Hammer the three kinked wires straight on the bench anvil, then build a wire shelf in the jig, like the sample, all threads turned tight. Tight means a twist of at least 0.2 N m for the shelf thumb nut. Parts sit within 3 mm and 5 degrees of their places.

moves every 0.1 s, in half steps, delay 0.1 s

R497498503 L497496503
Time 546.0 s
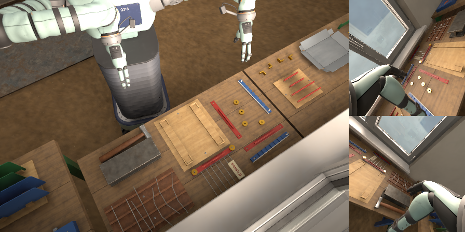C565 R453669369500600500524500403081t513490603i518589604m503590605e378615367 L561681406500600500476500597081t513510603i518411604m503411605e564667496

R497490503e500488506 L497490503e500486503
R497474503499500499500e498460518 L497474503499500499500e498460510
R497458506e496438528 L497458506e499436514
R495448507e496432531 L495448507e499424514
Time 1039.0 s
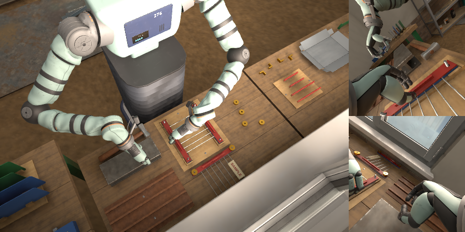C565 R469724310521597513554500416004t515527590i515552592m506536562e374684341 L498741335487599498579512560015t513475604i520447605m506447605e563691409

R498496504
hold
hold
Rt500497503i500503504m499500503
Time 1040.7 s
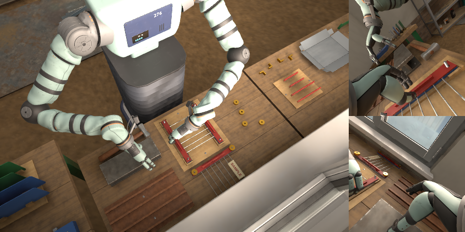C565 R469723310521597513554500416081t513489603i520587605m505590605e374683341 L498741335487599498579512560015t513475604i520447605m506447605e563690409

L501432501
L501422501
L501432501
L500450503
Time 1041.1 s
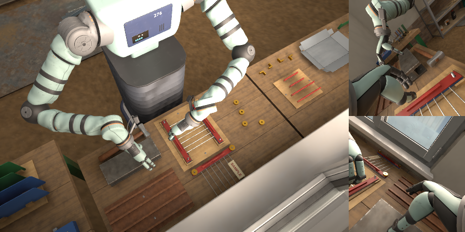C565 R469723310521597513554500416081t513489603i520587605m505590605e374683341 L498728335487599498579512560015t513475604i520447605m506447605e567684407

L500472503
hold
hold
hold
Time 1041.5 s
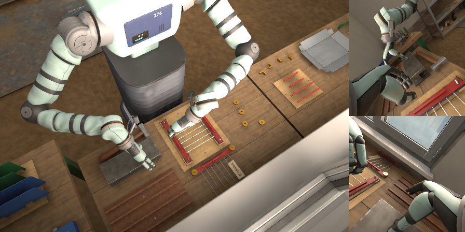C565 R469723310521597513554500416081t513489603i520587605m505590605e374683341 L498721335487599498579512560015t513475604i520447605m506447605e568681406

hold
L503498503499498501500
L517498504500492503500
L544500504503482506500
L575504508504468510500e528518555
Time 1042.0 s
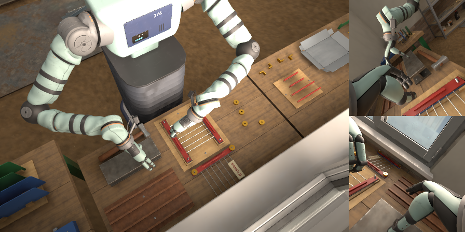C565 R469723310521597513554500416081t513489603i520587605m505590605e374683341 L503722335485599498575513565015t513475604i520447605m506447605e571681409

L607510519506454513500e537526582
L639514534508444515500e544522608
L666516552506434513500e546512631
L685514575505428509500e544498649
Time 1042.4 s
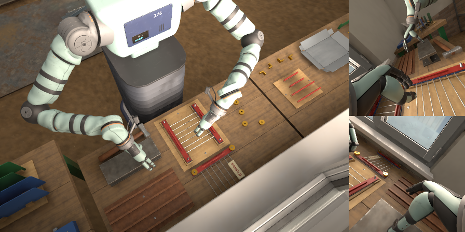C565 R469723310521597513554500416081t513489603i520587605m505590605e374683341 L532725342476597494540515591015t513475604i520447605m506447605e580686433

L698506602506426503500e536478665
L698492626506426497500e526454668
L683474642506430489500e516424664
L653454645505440482500
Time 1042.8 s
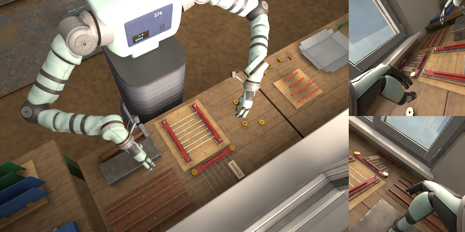C565 R469723311521597513554500416081t513489603i520587605m505590605e374683341 L570724364480597486492512599015t513475604i520447605m506447605e586680461

L618434633503454476500
L575424610504470475500e493360585
Re501500499 L532422579507484475500e494348546
L491432549509498481500e492356510
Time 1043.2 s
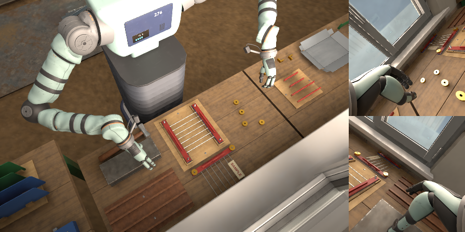C565 R469723311521597513554500416081t513489603i520587605m505590605e375683341 L594708392504599486464514592015t513475604i520447605m506447605e585645490

L456448523511508488500e494370481
L432468508510516493500e495386456
L416486500510522502500e497406440
L409500498512524508500e499428436
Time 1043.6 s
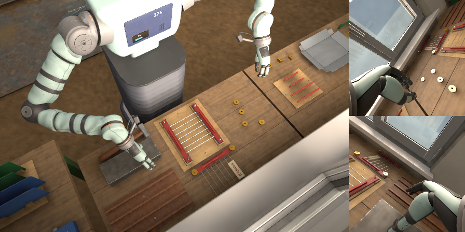C565 R469723311521597513554500416081t513489603i520587605m505590605e375683341 L583701395509599492473510596015t513475604i520447605m506447605e584625485

L415508502512520511500
L428510504509516510500
L449506503507512507500
L471502504503508506500
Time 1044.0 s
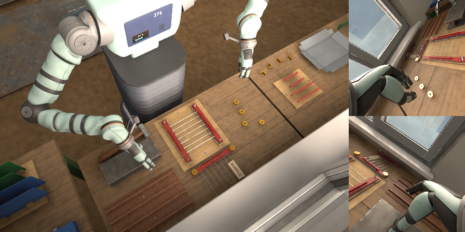C565 R469723311521597513554500416081t513489603i520587605m505590605e375683341 L565703395501600500487500599015t513475604i520447605m506447605e584612471

hold
L500498503500500500500
hold
hold
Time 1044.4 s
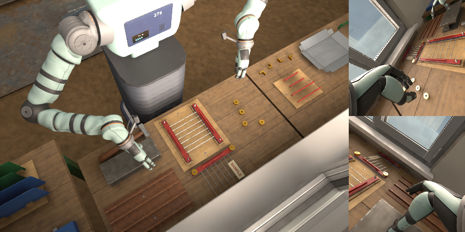C565 R469723311521597513554500416081t513489603i520587605m505590605e374683341 L563704395500600500489500599015t513475604i520447605m506447605e584612470

R511498509497492500500t500504501i500497500m500496500
R525500518497482500500t500509501i500491500m500491500
R537502529496474501500t500511501i500490500m500488500
R545502535493470501500t500513500i500492499m500488500
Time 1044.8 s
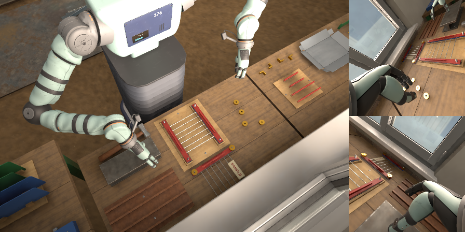C565 R474724314519597513563498423069t513497604i520578606m505581605e378685339 L563704395500600500489500599015t513475604i520447605m506447605e584612470

R551502538493466501500t500512500i500492499m500488500
R552502539496464501500t500512500i500489500m500488500
R551500538496464501500t500513500i500488500m500488500
R551502538494464500500t500512500i500488500m500488500
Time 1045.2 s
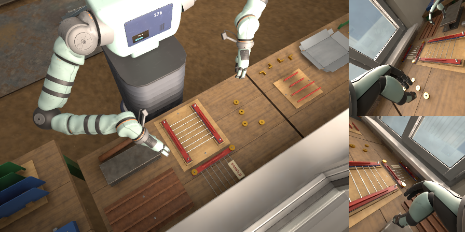C565 R486725322514598513582496442041t513512605i520566606m505566606e386687335 L564704395500600500489500599015t513475604i520447605m506447605e584612470

R551502538494464500500t500510500i500488500m500487500
R551502538494466503500t500509500i500495500m500494500
R551502538494466503500t500503500i500495500m500495500
R551502538494464500500t500504500
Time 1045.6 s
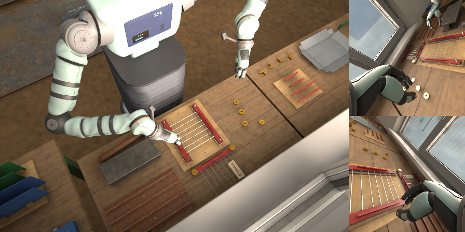C565 R497726330509599512594495467020t513523605i520556606m505555606e397689331 L564704395500600500489500599015t513475604i520447605m506447605e584612470

R549502539494464500500t500503499i500497499m500497499
R549502539494464500500t501513496i499493498m500493497
R551502538496464501500t500502499i500498499m500498499
R551502538494466503500t500506498i500497499m500497499
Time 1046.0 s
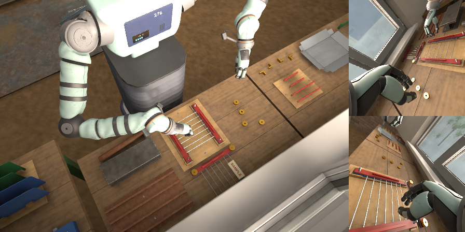C565 R509728339505599509600495495007t513531603i519550604m505550604e410689328 L564704395500600500489500599015t513475604i520447605m506447605e584612470

R551502538493466501500t499495502i501503501m500503501
R549500539494466500500m500503501
R549500539494464500500
R551502538493464501500
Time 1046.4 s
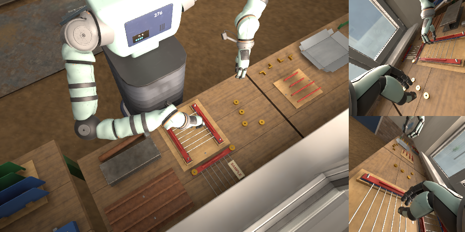C565 R520729347502600505598497522014t512526604i520553605m505553605e425688327 L564704395500600500489500599015t513475604i520447605m506447605e584612470

R549502536493466501500e569498510
R546504536496466501500
R544514536496468501500
R537524529494474500500
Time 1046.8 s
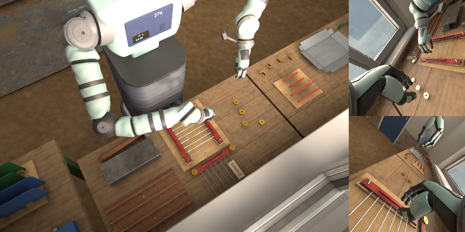C565 R531731355500600501589500547014t512526604i520553605m505553605e440687330 L564704395500600500489500599015t513475604i520447605m506447605e584612470

R520532517497486500500
R503534506499496499500
R496520501
hold
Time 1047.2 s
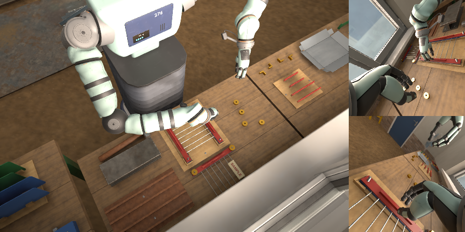C565 R534738357500600500585500552014t512526604i520553605m505553605e444689333 L564704395500600500489500599015t513475604i520447605m506447605e584612470

hold
hold
hold
R499508501
R499520501501500501500
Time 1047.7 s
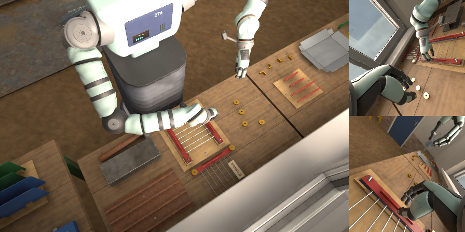C565 R534738357500600500585500552014t512526604i520553605m505553605e443689333 L564704395500600500489500599015t513475604i520447605m506447605e584612470

R499520501
R497514500
hold
R497500503
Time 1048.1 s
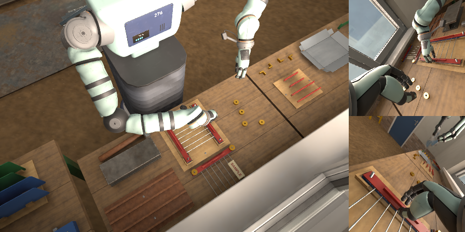C565 R534743357499600500585500552014t512526604i520553605m505553605e444691335 L564704395500600500489500599015t513475604i520447605m506447605e584612470

hold
hold
Rt500503500i500498500m500498500
Rt500505500i500496500m500496500
Rt500505500i500496500
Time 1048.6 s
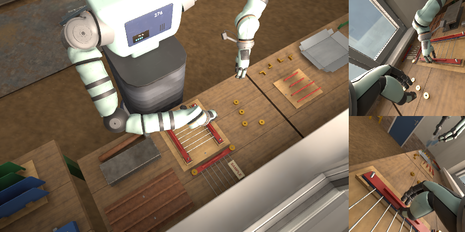C565 R534743357499600500585500552011t512528605i520551605m505551605e444691335 L564704395500600500489500599015t513475604i520447605m506447605e584612470

Rt500505500i500495500m500496500
Rt500505500i500495500m500496500
Rt501500500i500495500m500496500
Rt500502499i500499500m500499500
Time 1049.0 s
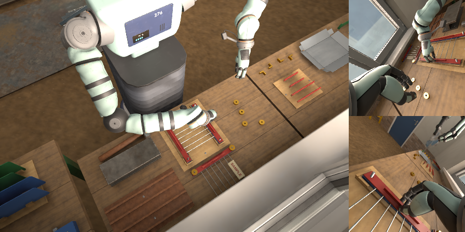C565 R534743357499600500585500552004t512531605i521547606m505547605e444691335 L564704395500600500489500599015t513475604i520447605m506447605e584612470

Rt501510496i499497498m500498498
Rt502518493i498494497m499495497
Rt503522491i497491496m499492496
hold
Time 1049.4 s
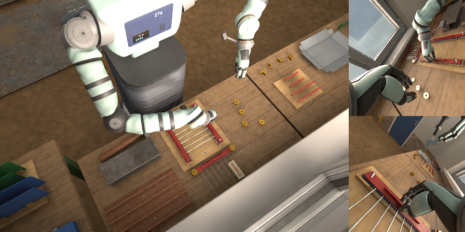C565 R534743357499600500585500552001t513533604i520547605m505547605e444691335 L564704395500600500489500599015t513475604i520447605m506447605e584612470

R497500500t502519492i498490496
R497502500m500491496
hold
hold
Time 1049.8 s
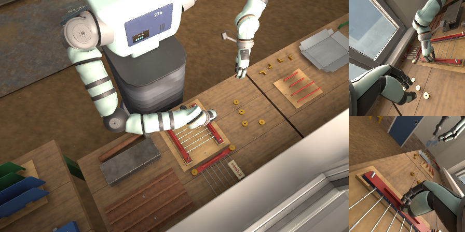C565 R534743357500600500585500552001t513533604i520546605m506547605e444691335 L564704395500600500489500599015t513475604i520447605m506447605e584612470

hold
hold
hold
R499502501
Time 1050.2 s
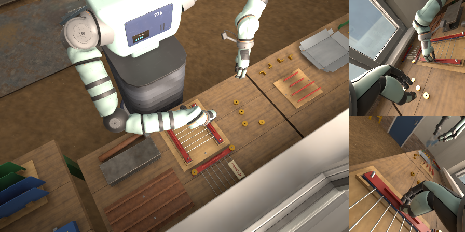C565 R534743357500600500585500552001t513533604i520546605m506547605e444691335 L564704395500600500489500599015t513475604i520447605m506447605e584612470

hold
hold
hold
hold
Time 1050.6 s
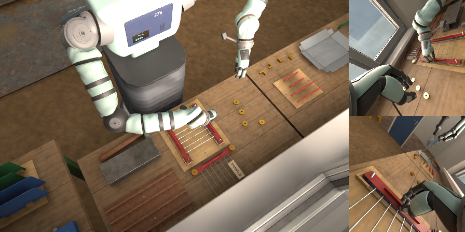C565 R534743357499600500585500552001t513533604i520546605m506546605e444691335 L564704395500600500489500599015t513475604i520447605m506447605e584612470

hold
L508494500499498499500
L530492503497492494500
L551490508495484488500
L566490513492480488500e497534554
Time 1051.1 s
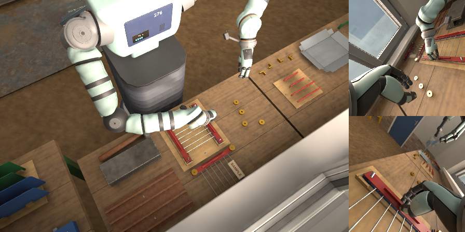C565 R534743357500600500585500552001t513533604i520546605m506546605e444691335 L569703396503600499484502599015t513475604i520447605m506447605e584613473

L570498515493478490500e500550557
L562508511496478493500e506572551
L542522505499482499500e509590540
L516536491500490503500e513606520
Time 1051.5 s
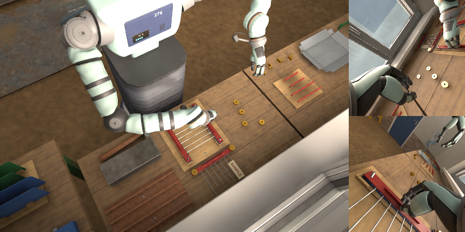C565 R534743357499600500585500552001t513533604i520546605m506546605e444691335 L583705398509599495469507595015t513475604i520447605m506447605e584625485

L490546477501500507500e517608498
L469548463504508510500e515604475
L454540455505514509500e515590460
R497502500 L450530457505518506500e512570454
